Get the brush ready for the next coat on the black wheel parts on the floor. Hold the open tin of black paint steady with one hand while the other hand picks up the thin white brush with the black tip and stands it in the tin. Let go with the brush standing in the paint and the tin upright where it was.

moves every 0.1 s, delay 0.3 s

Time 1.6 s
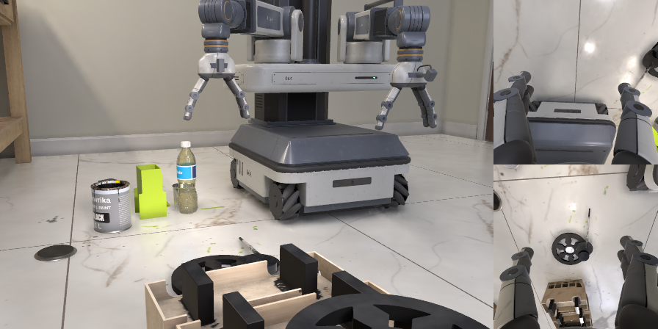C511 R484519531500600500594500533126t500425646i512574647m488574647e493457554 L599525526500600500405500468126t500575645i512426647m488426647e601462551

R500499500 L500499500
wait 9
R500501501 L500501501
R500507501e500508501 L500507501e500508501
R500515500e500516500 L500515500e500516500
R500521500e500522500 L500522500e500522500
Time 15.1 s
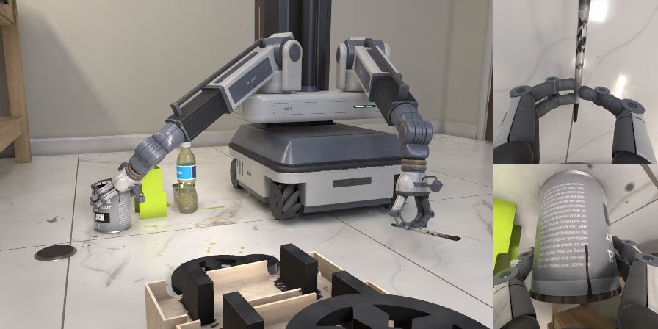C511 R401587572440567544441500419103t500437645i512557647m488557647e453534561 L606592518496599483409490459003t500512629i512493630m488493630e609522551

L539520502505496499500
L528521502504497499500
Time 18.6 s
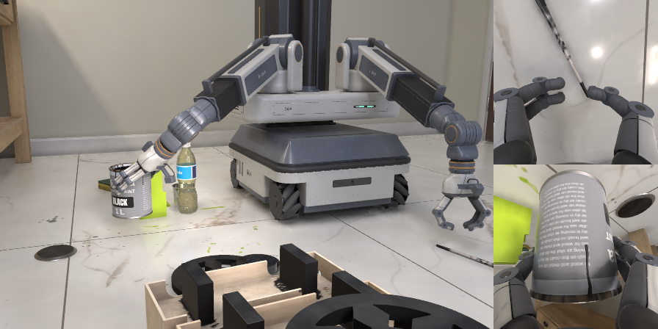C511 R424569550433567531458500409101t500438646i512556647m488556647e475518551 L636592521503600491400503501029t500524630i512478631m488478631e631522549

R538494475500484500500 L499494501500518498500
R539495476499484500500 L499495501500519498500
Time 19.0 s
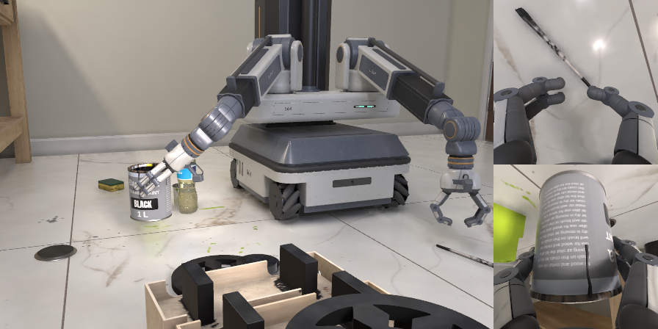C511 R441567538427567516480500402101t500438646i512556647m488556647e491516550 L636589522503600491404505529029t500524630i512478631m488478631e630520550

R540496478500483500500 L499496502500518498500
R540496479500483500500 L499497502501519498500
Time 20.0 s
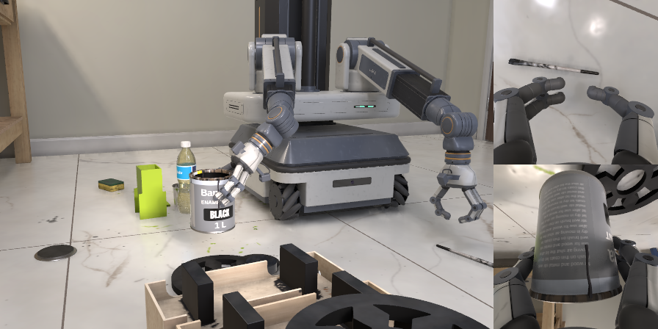C511 R485566514432567469541500409101t500438646i512556647m488556647e524514555 L634587524502600491447509584029t500524630i512478631m488478631e629518552

R543499485499483500500 L498500502501519499500
R543499486500484499500 L498500502501519499500
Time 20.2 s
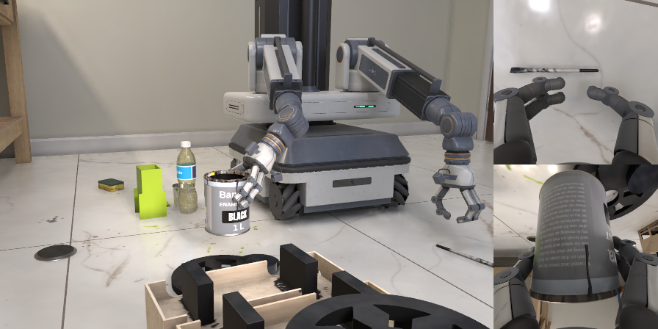C511 R492566511435567463550501413101t500438646i512557647m488556647e530514556 L634587524502600492455508589029t500524630i512478631m488478631e629518552

R543498486500484499500 L499500502501518499500
R544498487500483500500 L499500502501518499500
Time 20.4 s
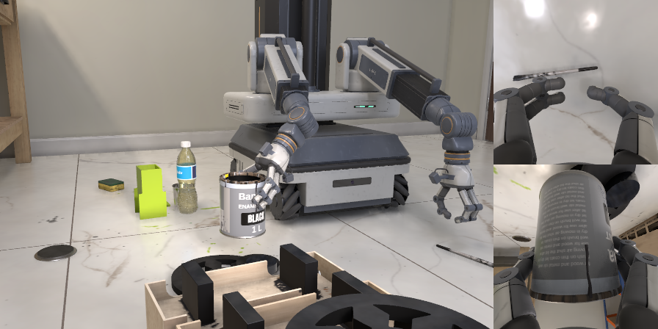C511 R504566506442566453563500422101t500438646i512557647m488556647e535514557 L634587525502600492472508596029t500524630i512478631m488478631e629518552

R544499488500483500500 L499501502501519499500
R543500489500484500500 L499501501501519499500
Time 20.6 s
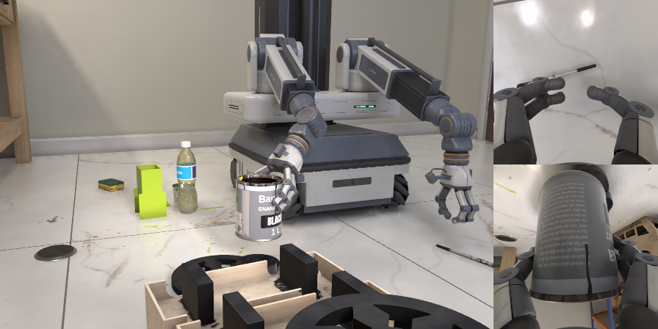C511 R513566503448567447572500430101t500438646i512556647m488556647e539514558 L633588525502600493486507599029t500524630i512478631m488478631e629518552

R543501490500484500500 L499501501501518499500
R544502491500485500500 L499501501501518499500
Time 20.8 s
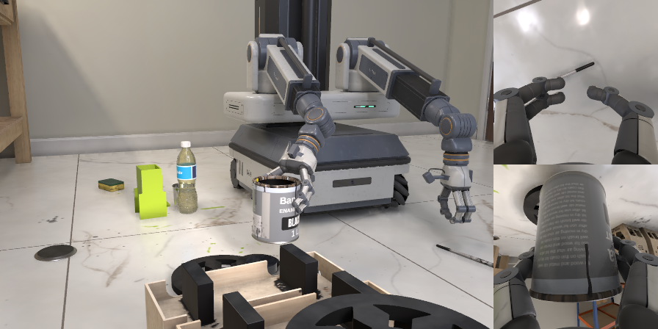C511 R523567500455567441580501440101t500438646i512557647m488556647e543514558 L633588525501600494500506600029t500524630i512478631m488478631e629518552

R544502491500485499500 L499501502501518499500
R544503492500486499500 L499501502501519499500
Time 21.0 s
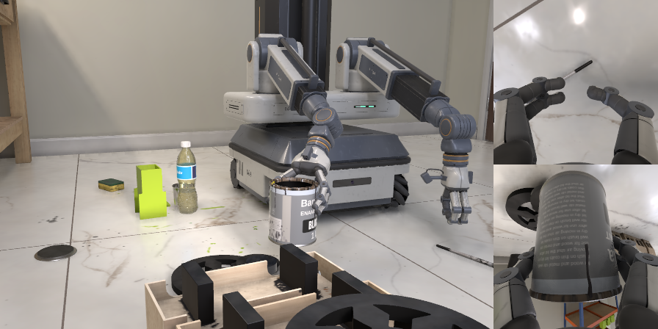C511 R533567498462567436587501450101t500438646i512556647m488556647e547515558 L633589526501600495514505599029t500524630i512478631m488478631e628519552

R544505493499487500500 L499501501501519500500
R544507495499488500500 L499501501501518500500
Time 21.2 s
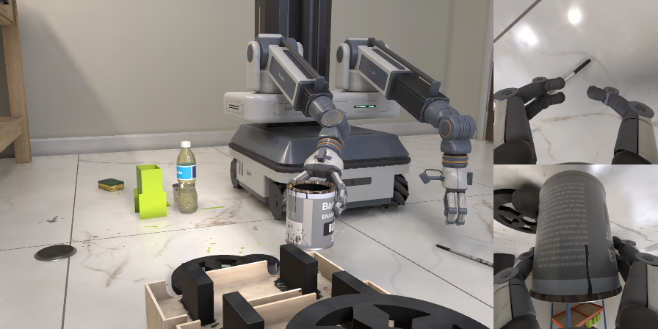C511 R543569496470567432592501460101t500438646i512557647m488556647e552516558 L633589526501600495527504596029t500524630i512478631m488478631e628519552

R543510496500490499500 L500502501501518500500
R541513498500492499500 L499502501501519500500
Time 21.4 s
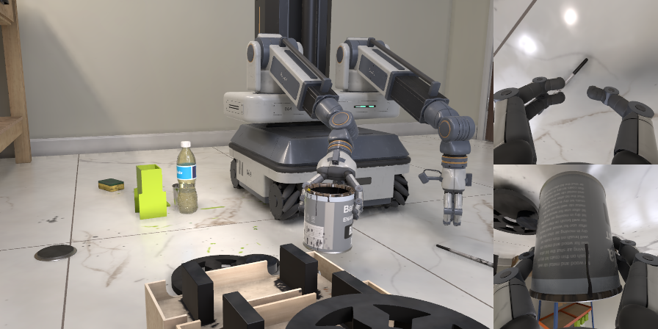C511 R552570494477567430595500469101t500438646i512557647m488556647e556517558 L632590526501600496541503591029t500524630i512478631m488478631e628519552

R535517499t500534500 L499502501501519500500
R527520500500498500500 L499502501501518499500
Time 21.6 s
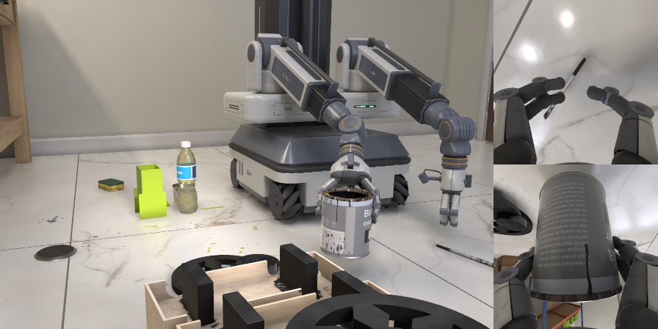C511 R562572493483567427598500478101t500438646i512557647m488556647e561519557 L632590527501600497553502585029t500524630i512478631m488478631e628520551

R517519501 L500502500501518499500
R509516501 L500502500501518500500
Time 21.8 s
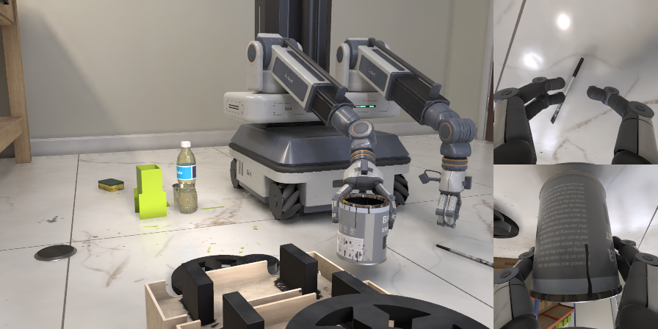C511 R571576492487567427598500483101t500438646i512557647m488556647e566522556 L632591527500600497565502576029t500524630i512478631m488478631e628521551

R503511501 L500501500500515500500
R501505501 L500500500500510500500
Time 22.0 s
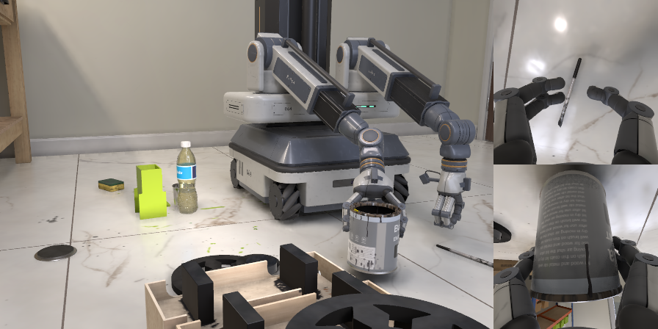C511 R576582492488567427599500483101t500439646i512557647m488556647e571527556 L632592527501600498574501567029t500524630i512478631m488478631e628521551

R500501501 L500500501500505500500
L500499501500502500500
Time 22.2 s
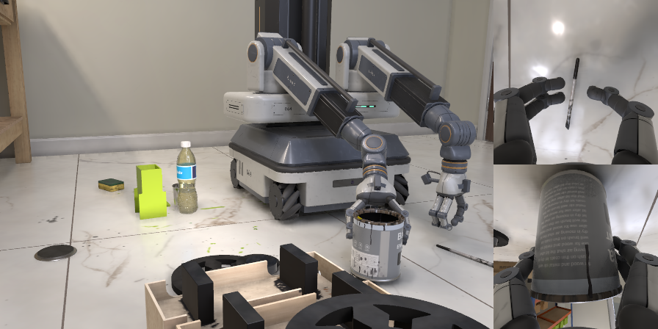C511 R577586492488567427599500483101t500439646i512557647m488556647e573531555 L632593527500600499583500556029t500524630i512478631m488478631e628522550

hold
hold
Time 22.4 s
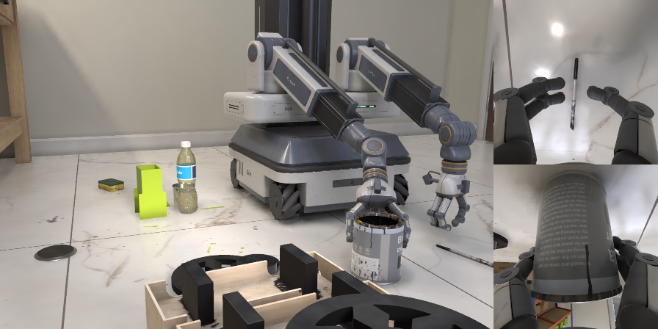C511 R577587492488567427599500483101t500439646i512557647m488556647e573532555 L632593527500600499586500551029t500524630i512478631m488478631e628522550

L501507499t500499500
L501516498t500496498i500503499m500502499
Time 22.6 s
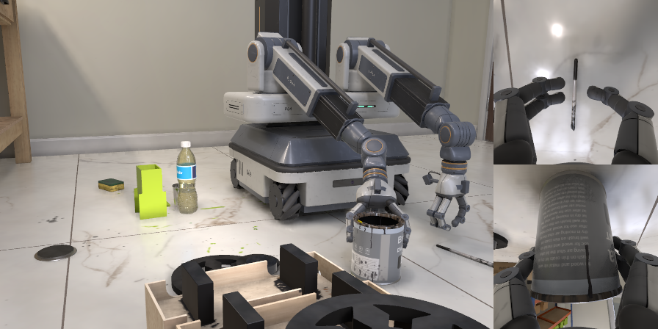C511 R577587492488567427599500484101t500439646i512557647m488556647e573533555 L632593527500600499586500550029t500524630i512478631m488478631e628522550

L501522498t500497500i500502500m500502500
L501523498t500496498i500504499m500503499
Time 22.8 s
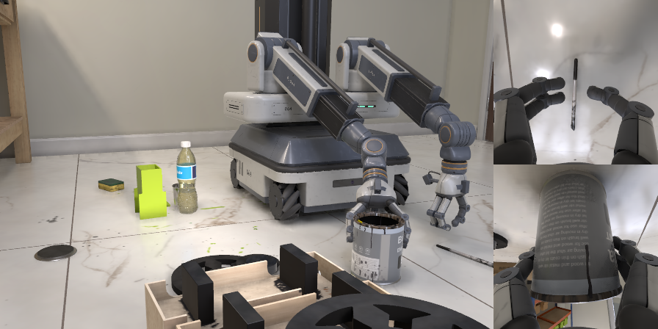C511 R577587492488567427599500484101t500439646i512557647m488556647e573533555 L632593527500600499587500550029t500524630i512478631m488478631e628522550

L501521500500501500500t500493497i500506498m500506498
L500516500t500500499i500501500m500501500
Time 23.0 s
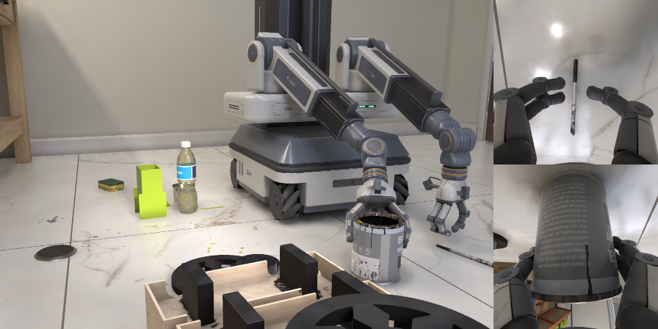C511 R577587492488567427599500484101t500439646i512557647m488556647e573533555 L632598527500600499586500550027t500522629i512479630m488478630e628526550

L500511500500500500500t500502502i500499501
L500506500t500504502
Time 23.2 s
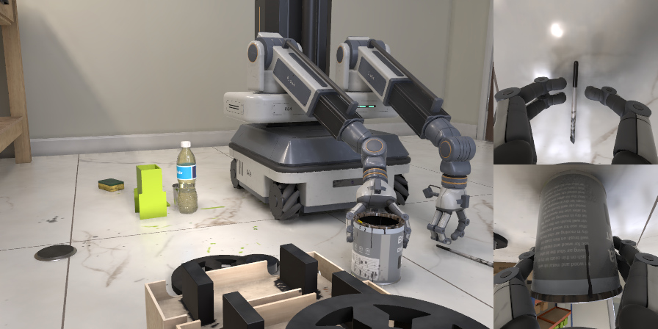C511 R577587492488567427599500484101t500439646i512557647m488556647e573533555 L632602526500600499586500550024t500521629i512480630m488480630e629530549

L500502500
Li500499500
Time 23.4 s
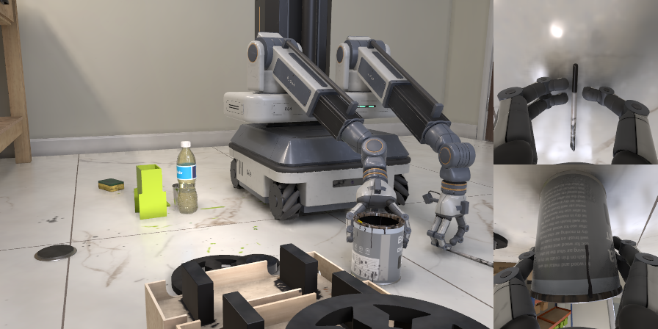C511 R577587492488567427599500484101t500439646i512557647m488556647e573533555 L632606526500600499587500549018t500517627i512483629m488482629e629534549

hold
hold
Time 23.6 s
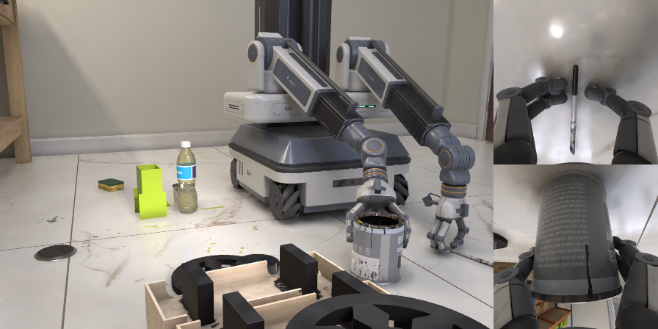C511 R577587492488567427599500484101t500439646i512557647m488556647e573533555 L632608526500600499587500550022t500520629i512481631m488481630e629535548

L500499500t500494501i500505500m500504501
hold
Lt500495500i500505500m500505500
Lt500496500i500505500m500505500
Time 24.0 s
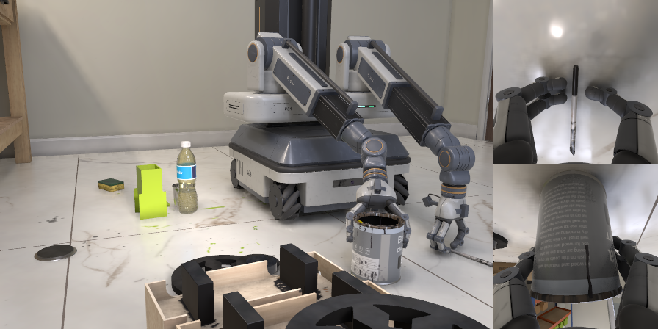C511 R577587492488567427599500484101t500439646i512557647m488556647e573533555 L632608526500600499587500550024t500521629i512480631m488481630e629536549

Li500505500m500505500
Lt500497500i500505500m500505500
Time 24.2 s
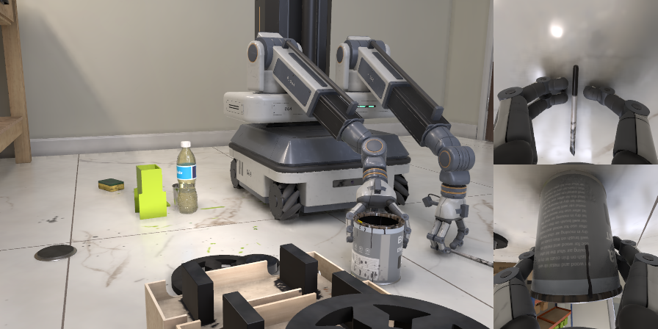C511 R577587492488567427599500484101t500439646i512557647m488556647e573533555 L632608526500600499587500550017t500518630i512483631m488483631e629536549

Lt500497500i500505500m500505500
Lt500496500i500505500m500505500
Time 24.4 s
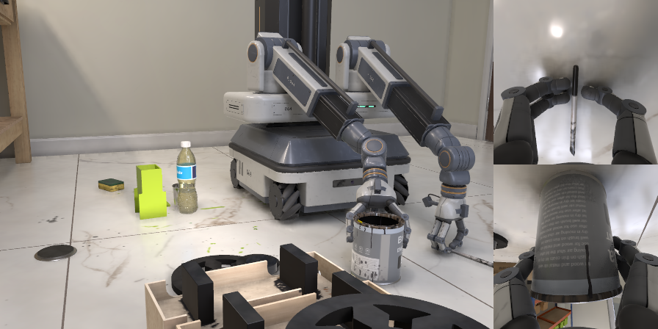C511 R577587492488567427599500484101t500439646i512557647m488556647e573533555 L632608526500600499587500550013t500516630i512486631m488485631e629536549

Lt500496500i500505500m500505500
Lt500500499i500500499m500501499
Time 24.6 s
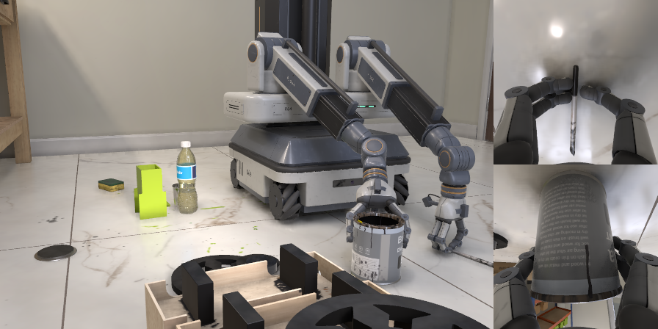C511 R577587492488567427599500484101t500439646i512557647m488556647e573533555 L632608526500600499587500550008t500514630i512489631m488488631e629536549

Lt500498497i500502498m500502498
hold
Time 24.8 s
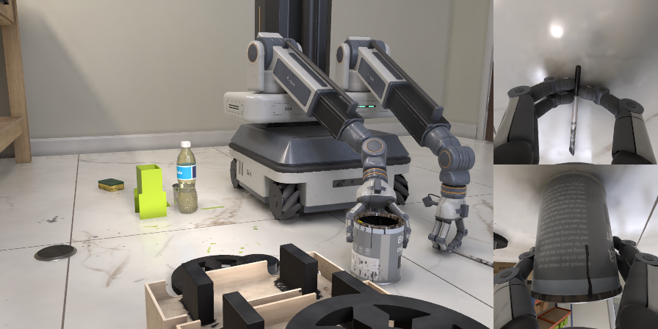C511 R577587492488567427599500484101t500439646i512557647m488556647e573533555 L632608526500600499587500550004t500512630i512491631m488491631e629536549

L500492500499500500500t500496498i500503499m500503499
L499478500497500499500
